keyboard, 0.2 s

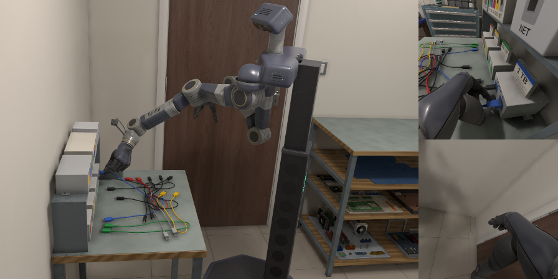R 35 700 2130, 0 100 0, -95 0 30, 96, tips 15 -12 123, 21 106 124, 4 106 125, -13 107 122, -28 104 102. L -373 792 1614, -61 76 -21, -31 0 95, 3, tips 14 -35 124, 15 -60 126, 7 -45 62, -10 -43 56, -22 -42 51. Base. Camera 834, 3 36 93, 100 -8 0

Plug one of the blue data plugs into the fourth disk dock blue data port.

L> x3 thumb 1 -1 0
